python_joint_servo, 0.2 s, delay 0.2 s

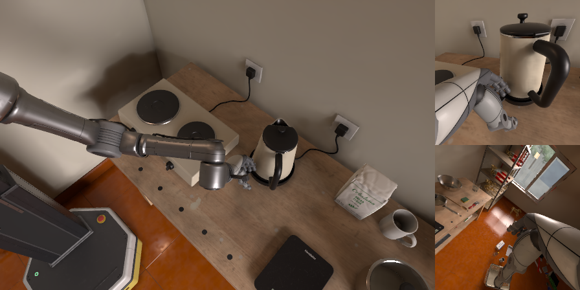R joints 113 34 -71 68 -100 87 -122, 673 55 1481, 0 0 -100, 100 0 0, 104, tips 9 -10 133, 25 112 135, 7 113 135, -11 113 131. L joints 9 25 32 77 161 74 -74, 512 703 882, 45 22 -87, 55 -83 7, 59, tips 12 -13 134, 25 -88 135, 6 -88 135, -11 -89 131. Torso joints 927. Camera 724 327 1790, -37 37 -85, 73 69 -1
right.servo_j([1.974, 0.592, -1.239, 1.184, -1.745, 1.525, -2.122])
right.gripper.move(0.104)
right.move_thumb(0.009, -0.010, 0.133)
right.move_index(0.025, 0.112, 0.135)
right.move_middle(0.007, 0.113, 0.135)
right.move_ring(-0.011, 0.113, 0.131)
left.servo_j([0.151, 0.445, 0.555, 1.340, 2.811, 1.287, -1.295])
left.gripper.move(0.059)
left.move_thumb(0.012, -0.013, 0.134)
left.move_index(0.025, -0.088, 0.135)
left.move_middle(0.006, -0.088, 0.135)
left.move_ring(-0.011, -0.089, 0.131)
torso.move(0.927)

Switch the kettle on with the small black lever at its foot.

right.servo_j([1.974, 0.591, -1.239, 1.182, -1.744, 1.525, -2.124])
left.servo_j([0.157, 0.433, 0.572, 1.332, 2.794, 1.274, -1.304])
left.move_thumb(0.013, -0.013, 0.134)
left.move_index(0.025, -0.089, 0.135)
left.move_middle(0.006, -0.089, 0.135)
